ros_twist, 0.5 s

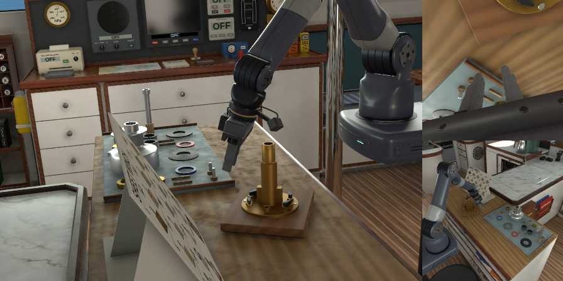R 546 170 942, 24 -17 -96, 48 88 -4, 28. Base. Camera 790 1308 1368, -17 -94 -30, -98 19 -6

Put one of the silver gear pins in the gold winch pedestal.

twist: {linear: {x: 0.014, y: -0.052, z: 0.017}, angular: {x: 0.00, y: -0.02, z: -0.76}}
gripper: {position: 0.031}
cmd_vel: {linear: {x: 0.000, y: 0.000}, angular: {z: 0.000}}
